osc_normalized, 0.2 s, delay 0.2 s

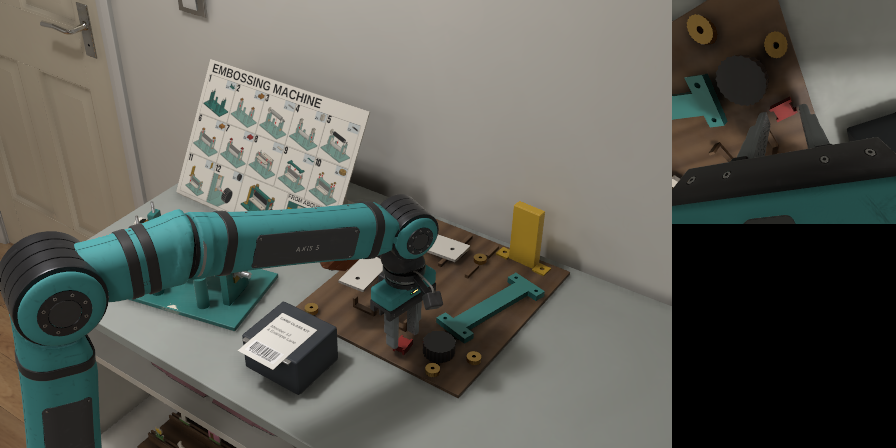R 497 -422 41, -1 0 -100, -86 50 1, 40. Base. Camera -660 -690 1117, 77 26 -58, 29 -96 -3

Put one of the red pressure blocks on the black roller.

[-0.003, -0.004, 0.021, 0.006, 0.005, -0.368, 0.27, 0.000, 0.000, 0.000]
